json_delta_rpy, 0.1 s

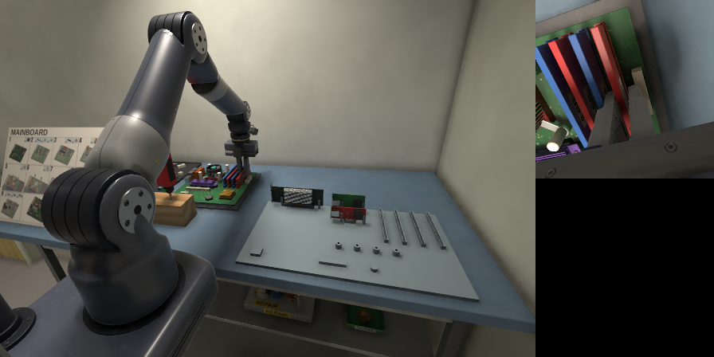R 622 14 50, 1 3 -100, 2 -100 -3, 12. Base. Camera -183 -334 424, 86 28 -42, 27 -96 -7

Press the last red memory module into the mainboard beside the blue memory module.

{"arm": {"grip": 0.18}}
